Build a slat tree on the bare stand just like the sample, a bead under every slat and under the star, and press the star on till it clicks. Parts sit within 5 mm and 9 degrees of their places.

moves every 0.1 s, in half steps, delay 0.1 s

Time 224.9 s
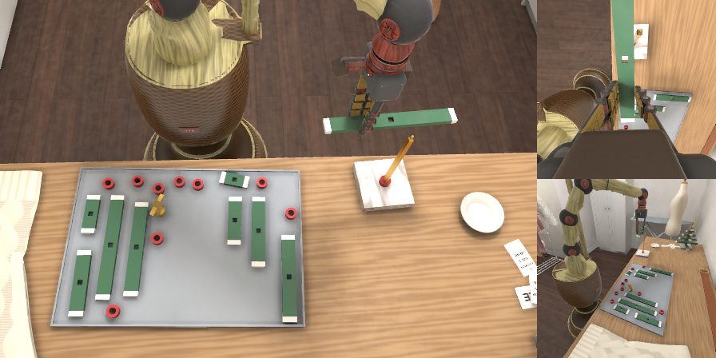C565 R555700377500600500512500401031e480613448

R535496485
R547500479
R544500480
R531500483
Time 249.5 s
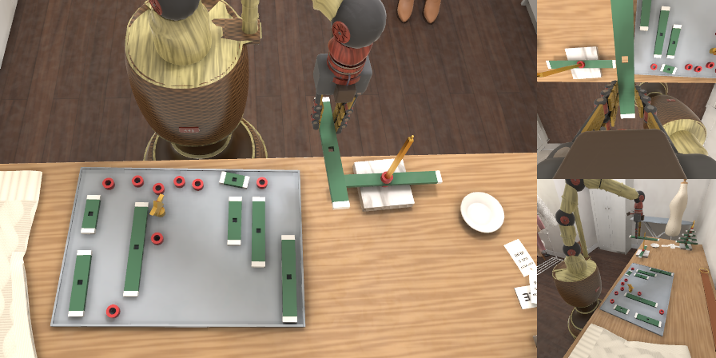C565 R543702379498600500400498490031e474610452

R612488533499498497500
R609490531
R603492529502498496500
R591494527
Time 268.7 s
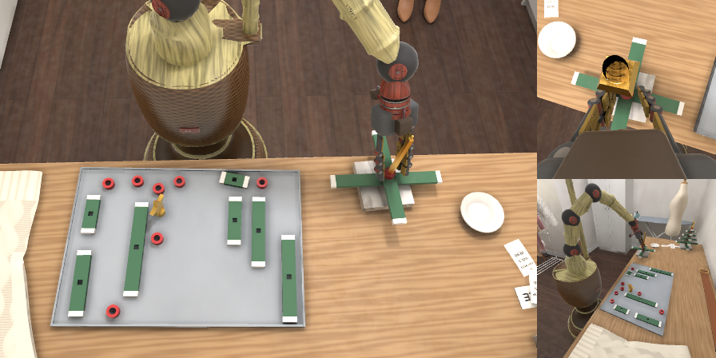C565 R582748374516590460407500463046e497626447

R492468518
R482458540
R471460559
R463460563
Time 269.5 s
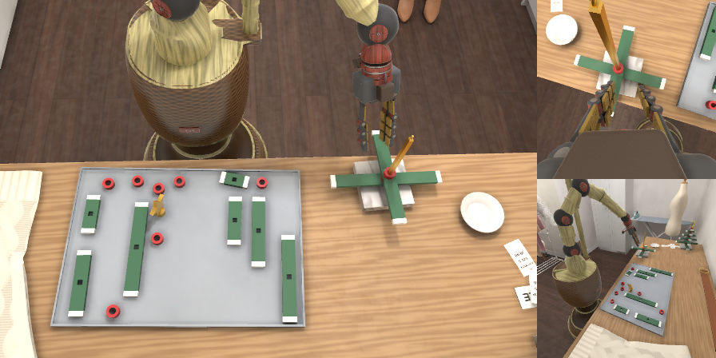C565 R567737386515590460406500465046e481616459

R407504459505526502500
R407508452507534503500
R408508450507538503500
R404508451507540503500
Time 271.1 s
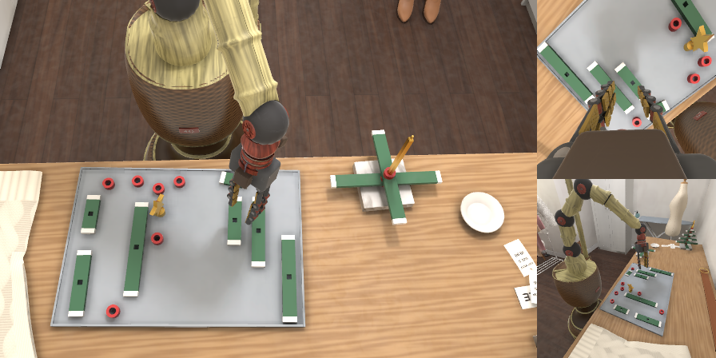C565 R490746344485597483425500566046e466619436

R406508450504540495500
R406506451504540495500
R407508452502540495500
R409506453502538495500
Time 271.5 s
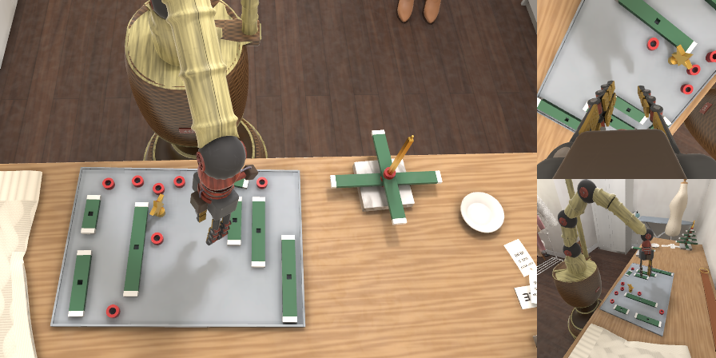C565 R471748334486599492447500585046e460623426

R413508455502538495500
R416508458502540495500
R419510462501540494500
R422508463501540494500
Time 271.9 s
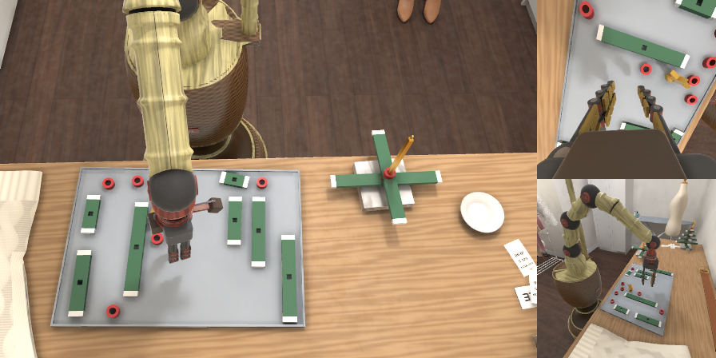C565 R453750324489599498474499597046e453627416

R428508466500538496500
R434508471498538495500
R441510476499538493500
R450506480499540493500
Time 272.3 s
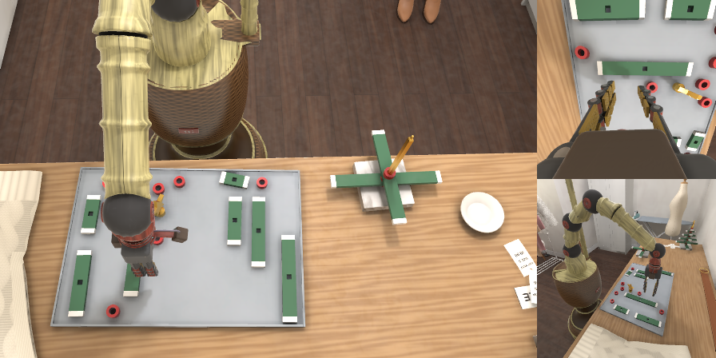C565 R440753317494600501502499600046e446632409

R459506484499540493500
R468504488496540494500
R476502494496542494500
R488498497497554497500
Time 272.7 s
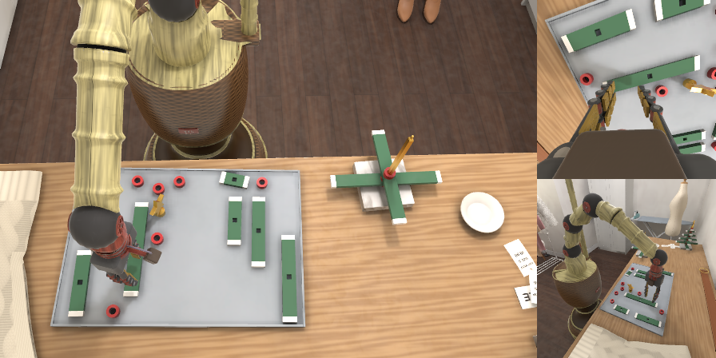C565 R433754314499600501531500595046e442635406

R496498500498570499500
R502498501498588499500
R501498503498598499500
R499496502500598500500
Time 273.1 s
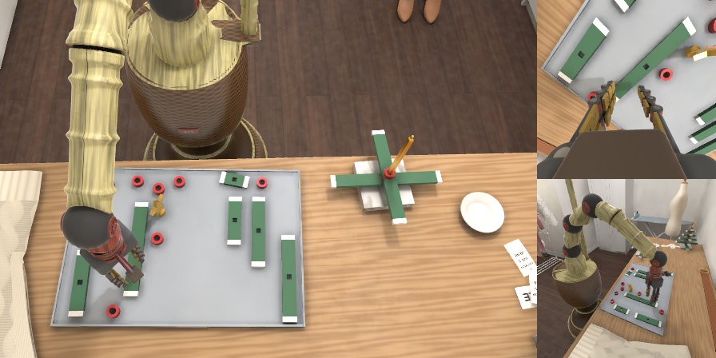C565 R432754314500600500579500561046e441635406

R499496502500590500500
R499496502499570502500
R501498503499550502500
R501496503500528500500
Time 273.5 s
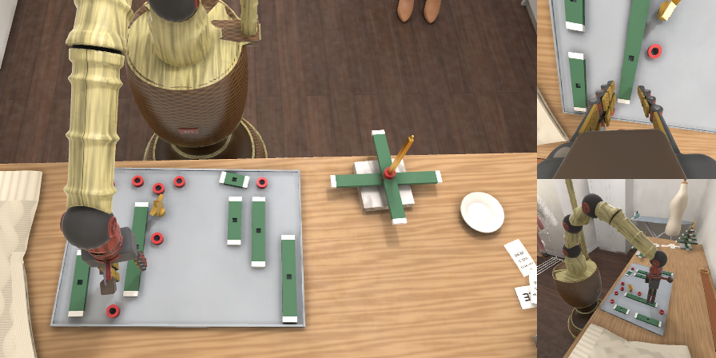C565 R432754314500600501599500512046e441635406

hold
hold
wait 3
R501498503
hold
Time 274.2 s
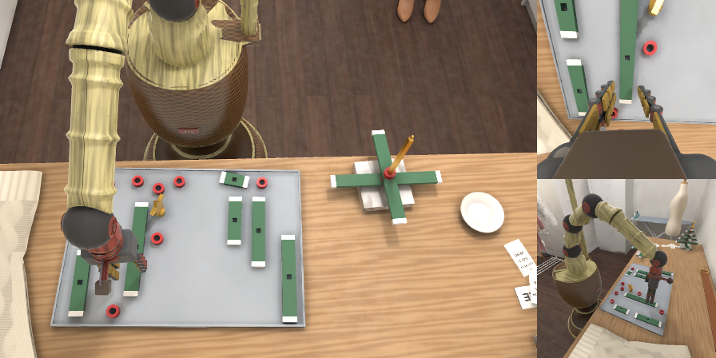C565 R432754314500600501600500508046e441635406

hold
hold
R499514502498502499500
R499532502
R499540502498502499500
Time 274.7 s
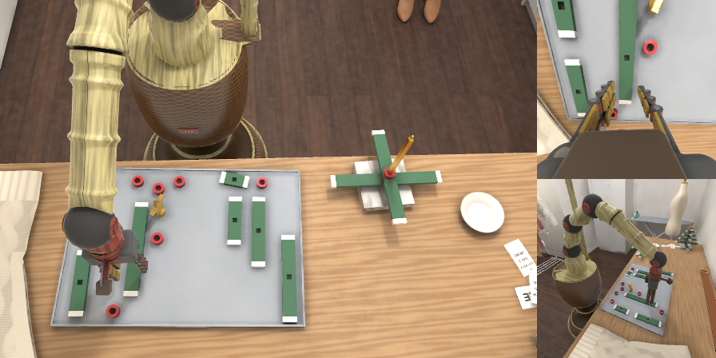C565 R432758314500600500600500507046e441636405

R500532500
R499522502
R499514502
R499506502
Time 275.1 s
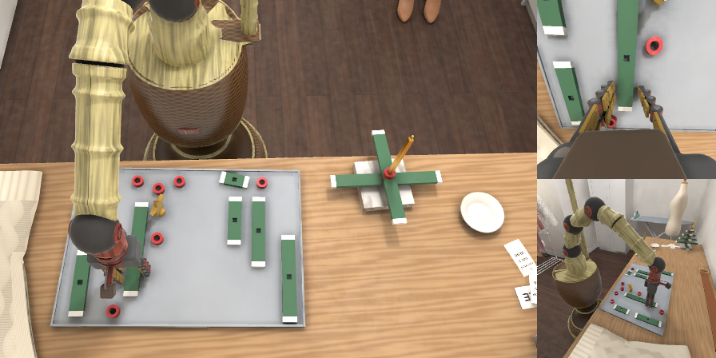C565 R432764314500600500600500507046e441638403

hold
hold
R499498502499500502460
R499498502499500502460
R501496503500500500460
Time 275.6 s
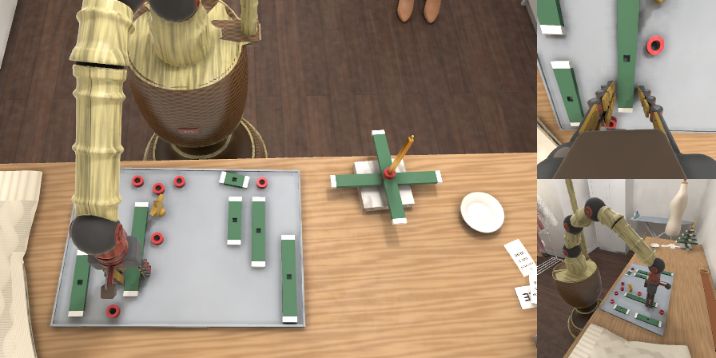C565 R432765314500600499600500507046e441639403

hold
R499496502500500500460
hold
hold
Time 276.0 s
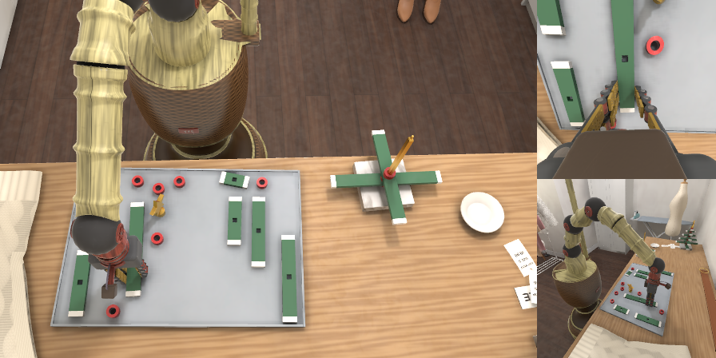C565 R432764314500600499600500507032e441638403

hold
hold
hold
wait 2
R499472502
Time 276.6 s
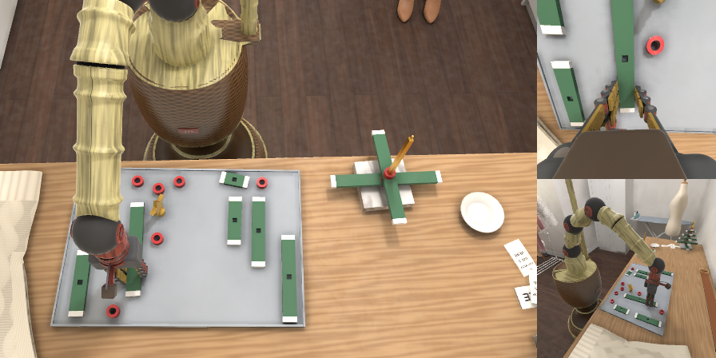C565 R432764314500600499600500507031e441638403

R501444503500498500500
R512412508500494500500
R527402514500490500500
R549402522500484500500
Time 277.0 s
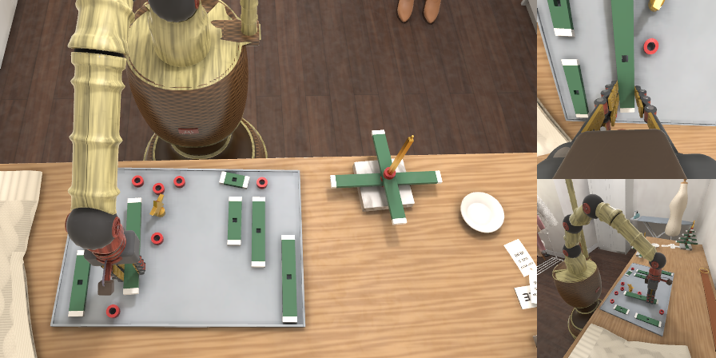C565 R434752314500600499600500509031e443632410

R568412528502478501500
R586428534503472499500
R594440535503468499500
R597450537503468499500
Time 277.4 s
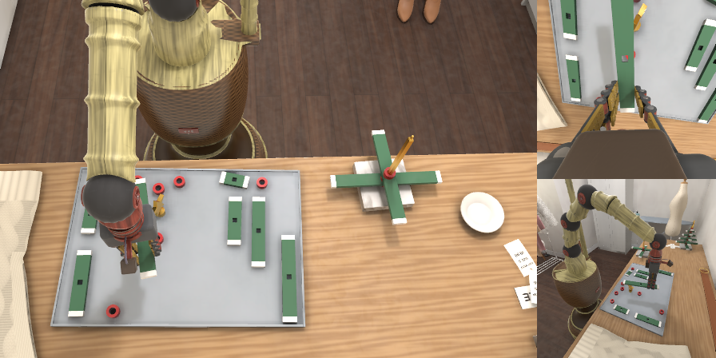C565 R449736320500600499597501526031e450624419

R599452538501468498500
R601454538501466498500
R601454538501466498500
R600454540503468499500
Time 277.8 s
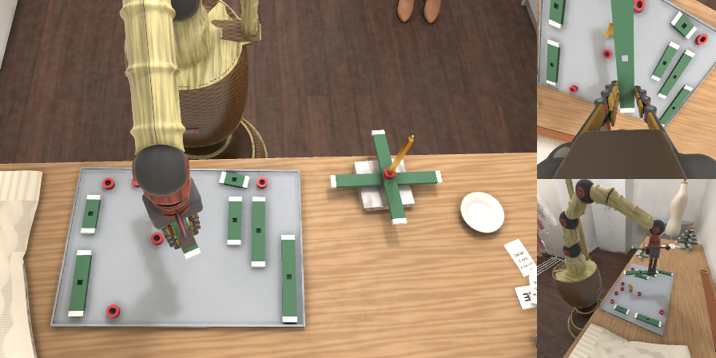C565 R470726328500600499588501548031e457619427

R600456540503468499500
R600456540501466498500
R601456538501466498500
R598454539501468498500
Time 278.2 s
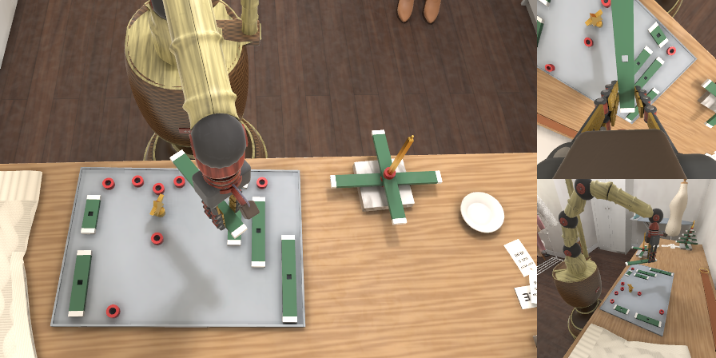C565 R491718335500600499574501568031e463617433

R599454538501468498500
R600456540501466498500
R601456538501466498500
R600456540501468498500
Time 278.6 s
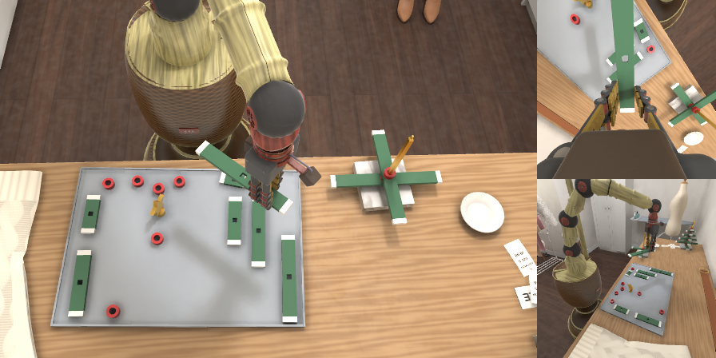C565 R513709343500600499556501583031e469615437

R600460540503468499500
R601464538503468499500
R603466539501468498500
R604472542501468498500
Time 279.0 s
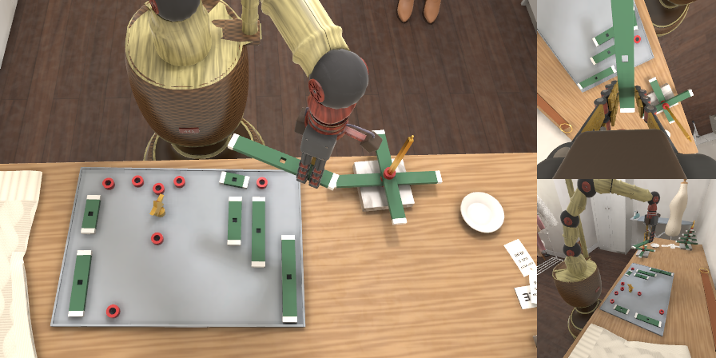C565 R534701351500600500535500594031e477616438

R604474542501466498500
R605480540501466498500
R607484541501468498500
R607490541501470498500
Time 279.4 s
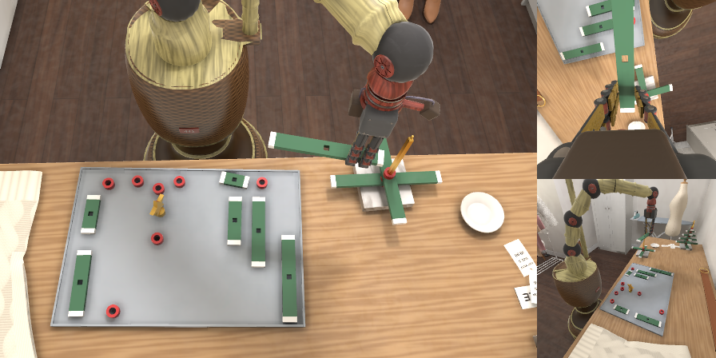C565 R557697359500600500511500599031e487620437

R606492543501472498500
R606500543501478498500
R604504542499484497500
R597510539499488497500
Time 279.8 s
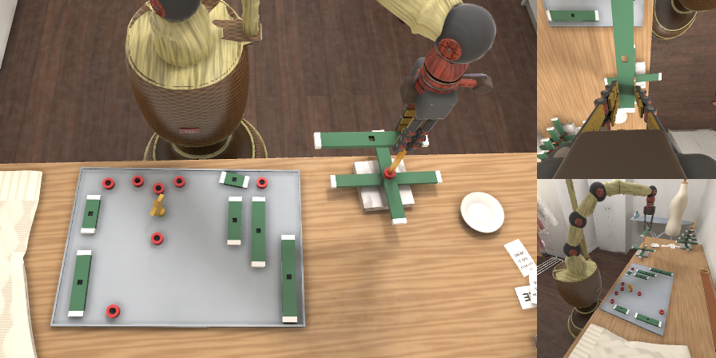C565 R580696368500600500493500600031e500626435

R585510536
R567508527501498498500
R546506520
R519502511
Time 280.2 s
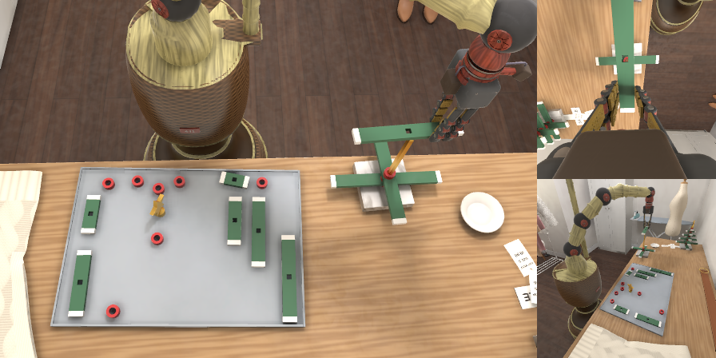C565 R597699374500600500488500599031e511633434

R504498506
hold
hold
hold
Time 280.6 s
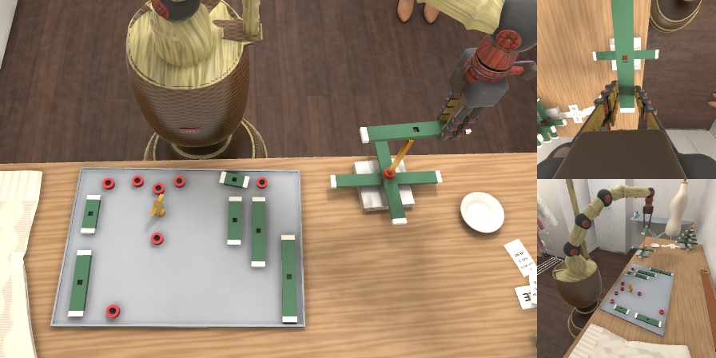C565 R598700375501600500489500599031e511633435

hold
R497506501
R497516501
R497522501
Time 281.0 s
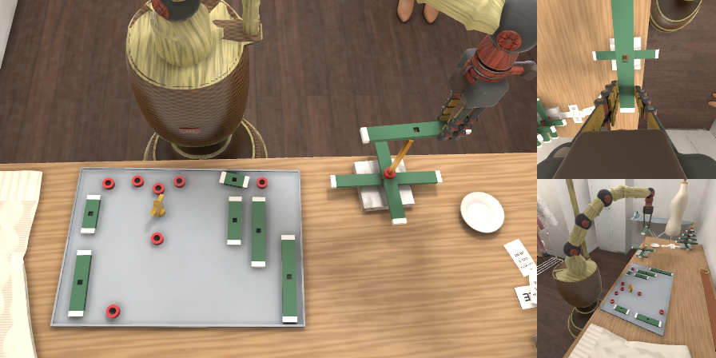C565 R599701374501600500489500599031e511634434

R497520501
R497520503
R497518503
R497510503
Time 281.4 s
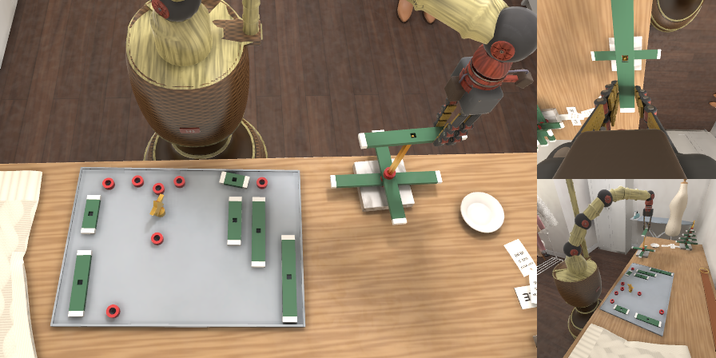C565 R599706374500600500489500599031e511634434

R497500503498500499500
hold
hold
hold
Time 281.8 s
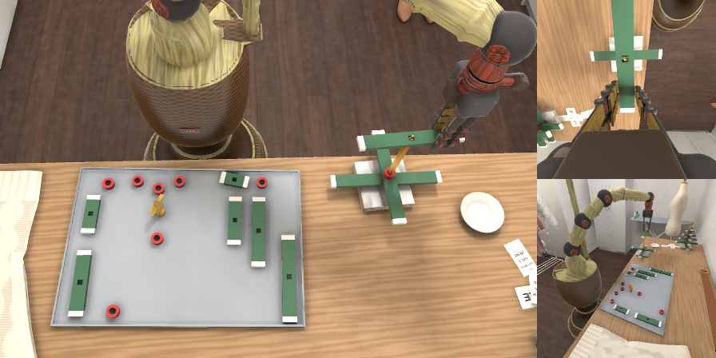C565 R599707374501600500489500599031e511633435

hold
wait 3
R495510502
R495528502
R497548501
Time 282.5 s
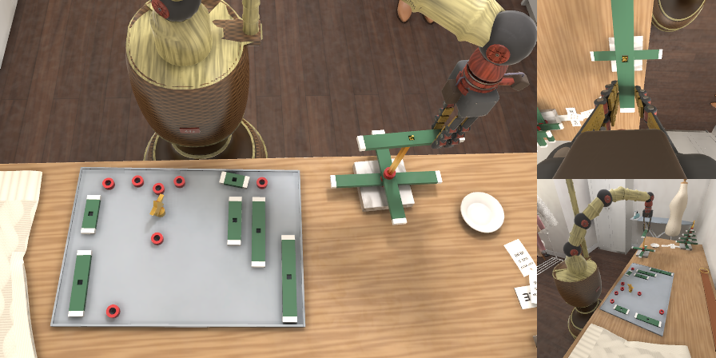C565 R598709374501600500488500599031e511634435

R497560501
R497576501
R497586501
R497590501
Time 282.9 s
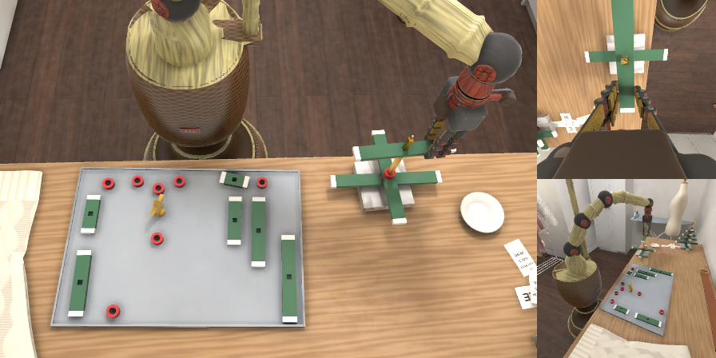C565 R598724374501600500489500599031e512637433

R497586501
R497570501
R497554501
R497536501
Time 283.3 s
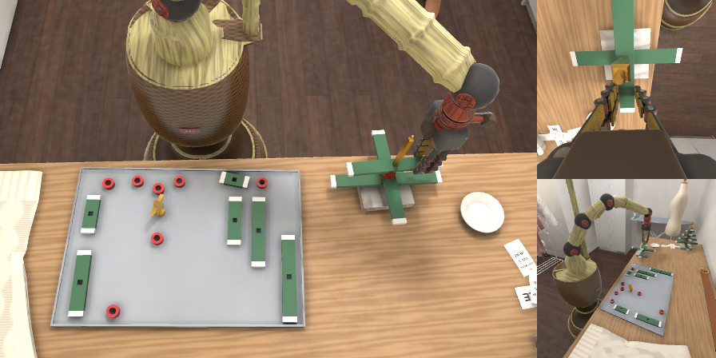C565 R598741374500600500489500599031e515641432

R497524501
R497512501
hold
hold
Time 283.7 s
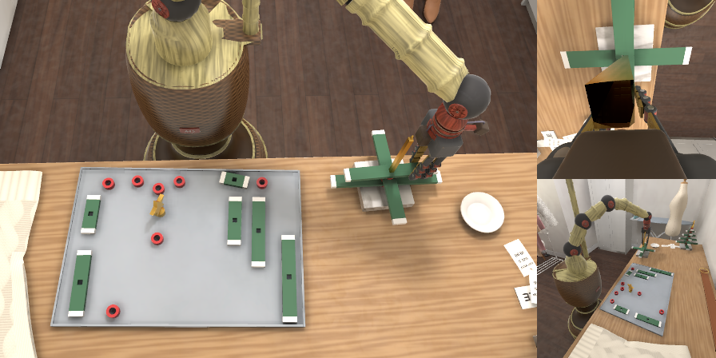C565 R598746374500600500489500599031e516642431

R497498501500498500512
hold
hold
hold
hold
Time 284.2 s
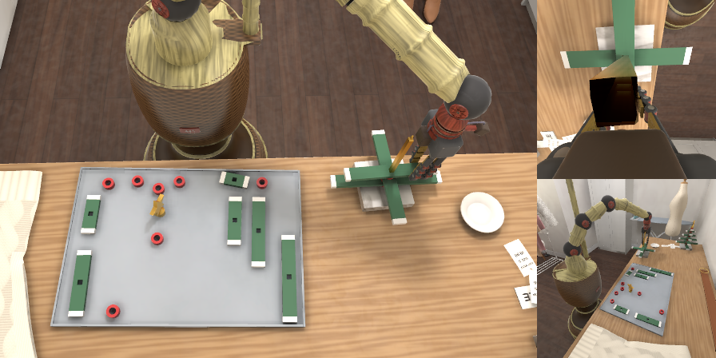C565 R598746374500600500489500599037e516642431

hold
R498482505
R498458504
R498426504
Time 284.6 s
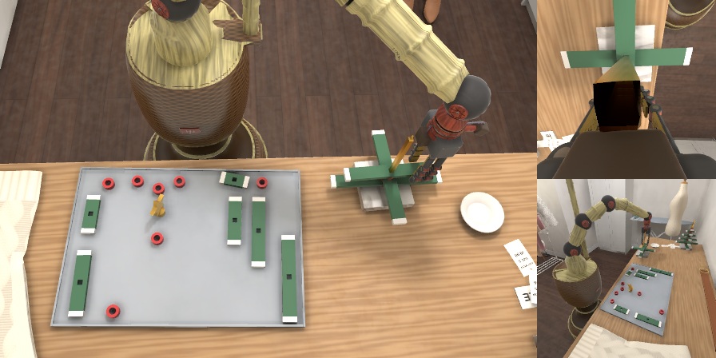C565 R598744374500600500488500599043e515641432

R497400503
R497384503
R497380503
R497382503
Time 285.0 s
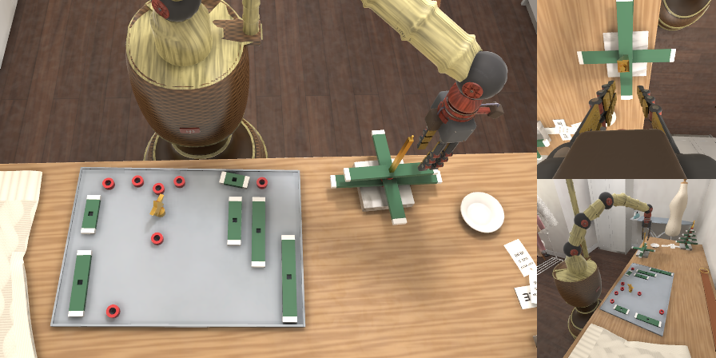C565 R598724374501600500488500599043e511635434

R499382502
R493392501
R483408503
R466434502499502502500
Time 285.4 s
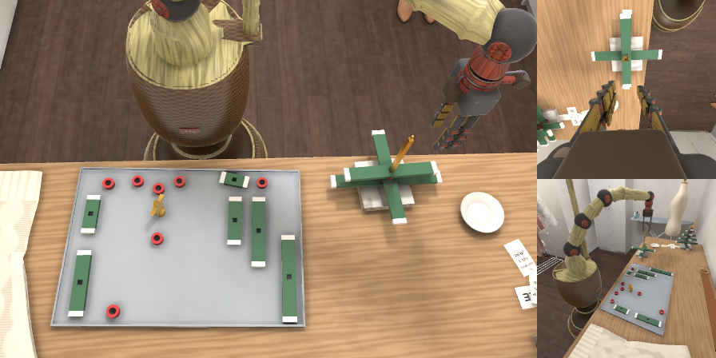C565 R598702374501600500488500599043e510632435

R449466501500502504500
R430500500499502506500
R415530499500502511500
R402548500498502514500
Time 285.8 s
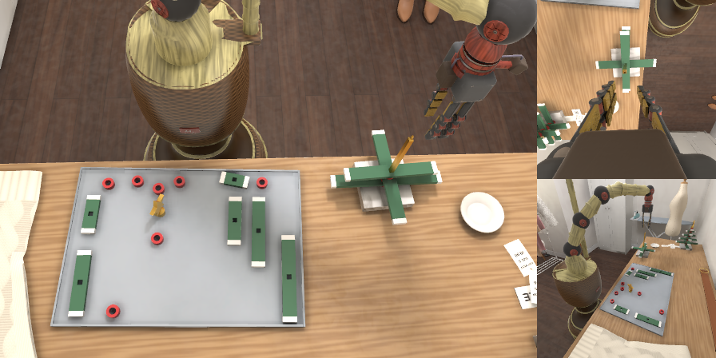C565 R586697374498600499489501599043e502626438

R400556499499502517500
R398556498498504519500
R398558498498504519500
R398558498498502519500
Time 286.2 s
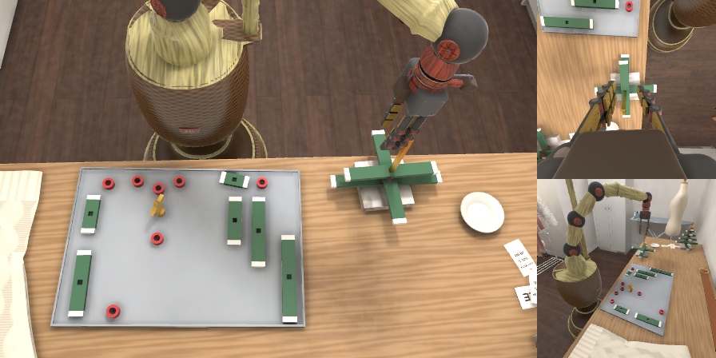C565 R566710373486599499492500600043e494622440

R398558498498502519500
R400556499498504519500
R400558499498504519500
R400560499498504519500
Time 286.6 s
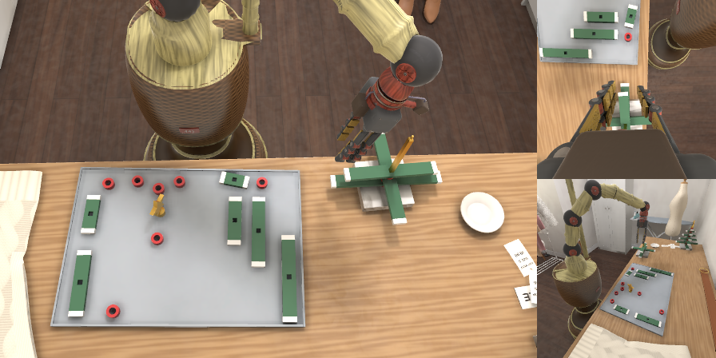C565 R545722373473596498494500600043e489621441

R400562499498502519500
R402564500498502519500
R406566500499502517500
R411568498499502513500
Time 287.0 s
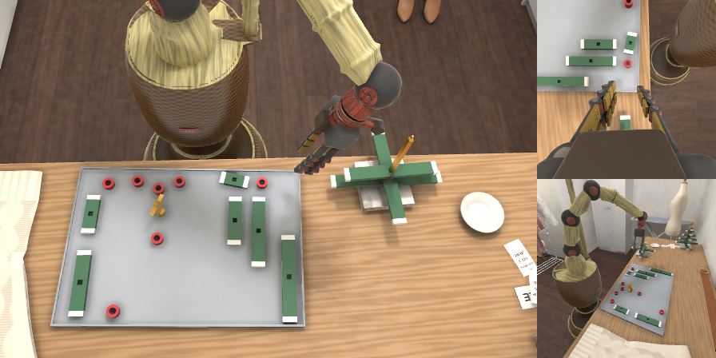C565 R524736372461592498496500600043e486622439

R420566497499502508500
R436556500499502506500
R455544502e504510482
R475528502e504506486
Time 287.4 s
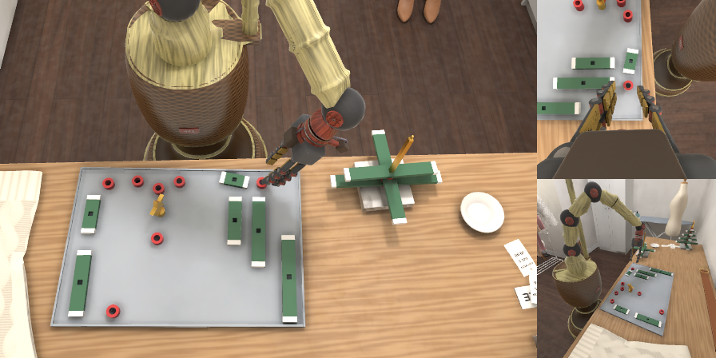C565 R509750372456590499497500600043e485624436

R488510501e503502493
Re504502495
hold
hold
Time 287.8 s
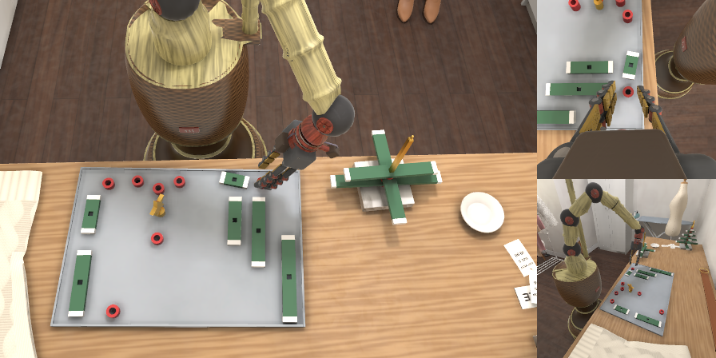C565 R507753372456590499497500600043e485624435

R494512504
R490526509499498497500
R490536507
R494532504
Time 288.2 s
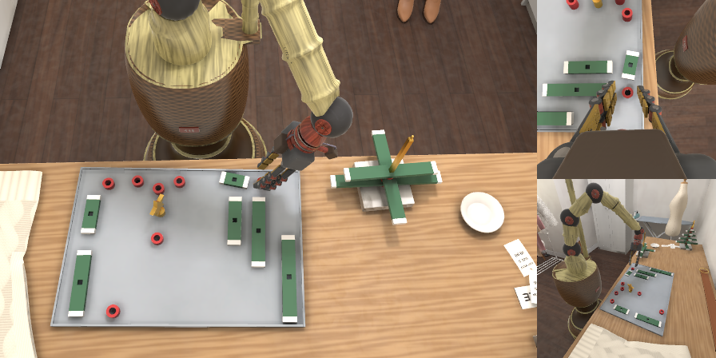C565 R506757372456590498496500600043e485625434

R497528501
R499520502
R499510502
hold
